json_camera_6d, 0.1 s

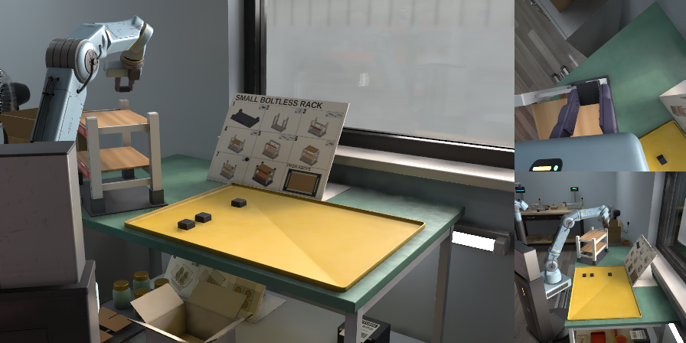R -395 -261 1729, -26 66 70, 89 -12 44, 29. Base. Camera 492, 0 -97 -26
{"arm": {"position": [-0.395, -0.261, 1.729], "rotation": [-0.376, -0.739, 0.559, 0.889, -0.116, 0.444], "gripper": 0.029}, "base": [0.000, 0.000, 0.000]}

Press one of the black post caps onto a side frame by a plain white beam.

{"arm": {"position": [-0.398, -0.252, 1.733], "rotation": [-0.383, -0.741, 0.551, 0.882, -0.117, 0.457], "gripper": 0.019}, "base": [0.000, 0.000, 0.000]}
